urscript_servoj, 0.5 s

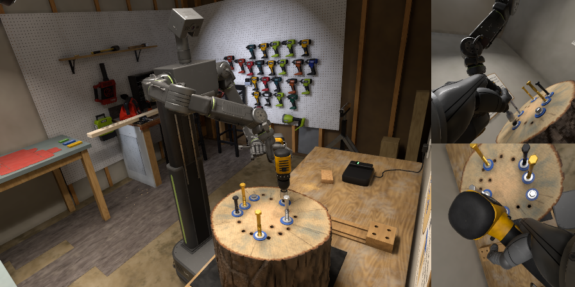R joints 92 20 -116 85 -121 49 45, 649 -41 1106, 82 44 -38, -19 -41 -89, 5, tips 28 28 94, 20 55 85, 4 36 75, -8 30 70, -24 43 68. L joints 8 22 -42 100 -50 6 72, 482 -36 1048, 55 -61 -57, -38 43 -82, 0, tips 29 -55 86, 17 -35 54, 5 -34 54, -8 -32 49, -18 -32 45. Torso joints 922. Base. Camera 1113 -817 1566, -69 61 -38, 70 71 -12
servoj([1.6088, 0.3532, -2.0259, 1.4858, -2.1059, 0.8559, 0.7856]) # right
rq_move(240) # right
set_thumb([0.028, 0.028, 0.094]) # right
set_index([0.020, 0.055, 0.085]) # right
set_middle([0.004, 0.036, 0.075]) # right
set_ring([-0.008, 0.030, 0.070]) # right
set_little([-0.024, 0.043, 0.068]) # right
servoj([0.1354, 0.3909, -0.7316, 1.7430, -0.8716, 0.1079, 1.2492]) # left
rq_move(255) # left
set_thumb([0.029, -0.055, 0.086]) # left
set_index([0.017, -0.035, 0.054]) # left
set_middle([0.005, -0.034, 0.054]) # left
set_ring([-0.008, -0.032, 0.049]) # left
set_little([-0.018, -0.032, 0.045]) # left
set_torso([0.922])
set_base([0.000, 0.000, 0.0000])

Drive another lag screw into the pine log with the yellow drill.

servoj([1.6303, 0.3608, -2.0212, 1.4925, -2.0402, 0.8637, 0.7353]) # right
rq_move(255) # right
set_thumb([0.025, 0.070, 0.072]) # right
set_index([0.015, 0.039, 0.042]) # right
set_middle([0.003, 0.036, 0.043]) # right
set_ring([-0.008, 0.036, 0.038]) # right
set_little([-0.019, 0.035, 0.037]) # right
servoj([0.1500, 0.4120, -0.7562, 1.7573, -0.7697, 0.0879, 1.1711]) # left
set_ring([-0.008, -0.032, 0.050]) # left
set_torso([0.923])
set_base([0.000, 0.000, 0.0002])
